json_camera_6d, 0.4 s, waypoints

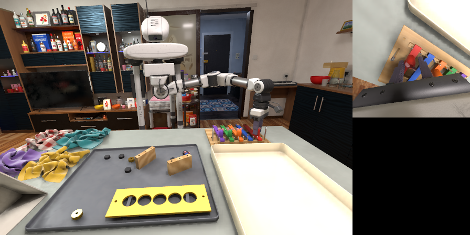R 412 67 807, 4 95 32, -73 25 -64, 37. Base. Camera 411, -4 -94 -33
{"arm": {"position": [0.412, 0.067, 0.807], "rotation": [0.681, 0.214, -0.701, -0.732, 0.245, -0.636], "gripper": 0.037}, "base": [0.000, 0.000, 0.000]}

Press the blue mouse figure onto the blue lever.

{"arm": {"position": [0.391, 0.019, 0.783], "rotation": [0.677, 0.213, -0.704, -0.735, 0.245, -0.633], "gripper": 0.042}, "base": [0.000, 0.000, 0.000]}
